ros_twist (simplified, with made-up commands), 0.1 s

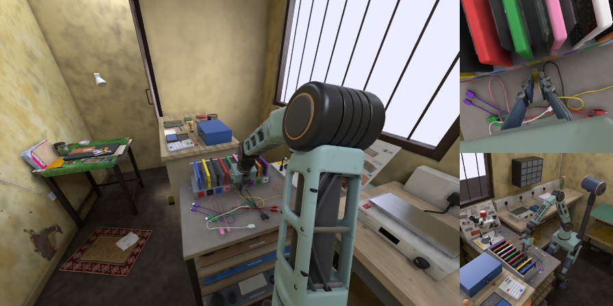R 544 -114 867, 32 0 -95, 0 -100 0, 15. Base. Camera 6 107 1391, 83 -27 -48, -31 -95 0

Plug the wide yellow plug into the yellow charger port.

twist: {linear: {x: 0.000, y: 0.000, z: 0.000}, angular: {x: 0.00, y: 0.00, z: 0.00}}
gripper: {position: 0.000}
cmd_vel: {linear: {x: 0.000, y: 0.000}, angular: {z: 0.00}}
